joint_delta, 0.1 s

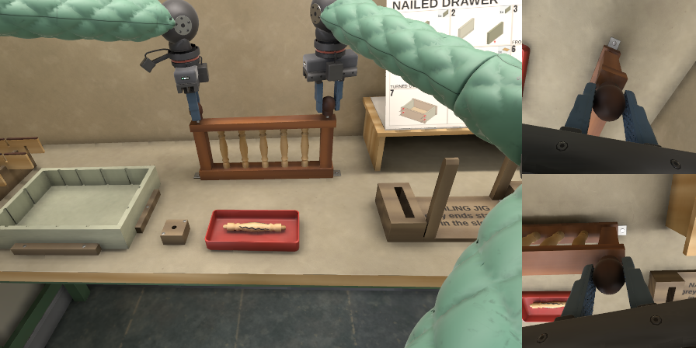R joints 97 37 -85 79 94 -99 -159, 915 -219 999, 0 0 -100, 37 -93 0, 31. L joints 121 24 -121 86 119 -77 159, 859 96 996, 1 0 -100, 95 33 0, 31. Torso joints 512. Camera 155 -271 1360, 77 24 -59, 24 -97 -7

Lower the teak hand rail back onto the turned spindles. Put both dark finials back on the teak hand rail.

R501501497500501502500489 L499499500499501499500489
